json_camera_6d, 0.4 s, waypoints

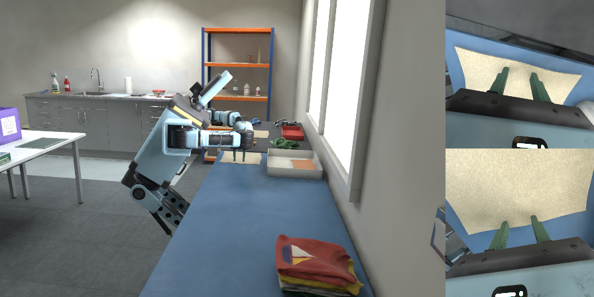R 105 70 2113, -1 96 26, 99 5 -14, 46. L 130 10 2330, -1 96 27, 99 4 -12, 45. Base. Camera 662, 2 -96 -27
{"right": {"position": [0.105, 0.070, 2.113], "rotation": [0.145, -0.260, 0.955, 0.989, 0.047, -0.137], "gripper": 0.046}, "left": {"position": [0.130, 0.010, 2.330], "rotation": [0.130, -0.266, 0.955, 0.991, 0.043, -0.123], "gripper": 0.045}, "base": [0.000, 0.000, 0.000]}

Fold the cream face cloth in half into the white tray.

{"right": {"position": [0.105, 0.086, 2.117], "rotation": [0.145, -0.261, 0.954, 0.989, 0.046, -0.138], "gripper": 0.046}, "left": {"position": [0.130, 0.024, 2.334], "rotation": [0.130, -0.265, 0.955, 0.991, 0.042, -0.124], "gripper": 0.045}, "base": [0.000, 0.000, 0.000]}
